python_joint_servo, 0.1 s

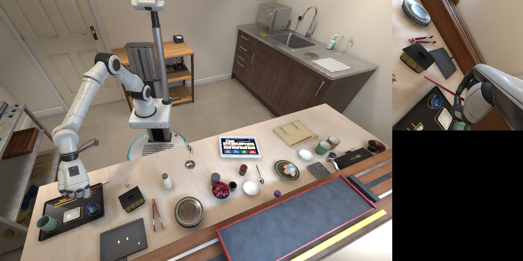R joints 17 28 89 21 37 -88, 755 -159 176, 13 -29 -95, 84 54 -5, 0, tips 24 56 154, 26 77 156, 10 64 88, -15 61 80, -31 59 72. Torso joints 423. Base. Camera 1129 376 985, -70 1 -72, 2 100 0
arm.servo_j([0.300, 0.489, 1.548, 0.374, 0.641, -1.537])
arm.gripper.move(0.000)
arm.move_thumb(0.024, 0.056, 0.154)
arm.move_index(0.026, 0.077, 0.156)
arm.move_middle(0.010, 0.064, 0.088)
arm.move_ring(-0.015, 0.061, 0.080)
arm.move_little(-0.031, 0.059, 0.072)
torso.move(0.423)
base.move(0.000, 0.000, 0.000)

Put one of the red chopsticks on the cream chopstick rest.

arm.servo_j([0.383, 0.516, 1.594, 0.536, 0.593, -1.659])
arm.move_thumb(0.025, 0.060, 0.151)
arm.move_index(0.027, 0.073, 0.154)
arm.move_ring(-0.015, 0.060, 0.080)
arm.move_little(-0.030, 0.059, 0.072)
base.move(0.000, 0.000, -0.001)
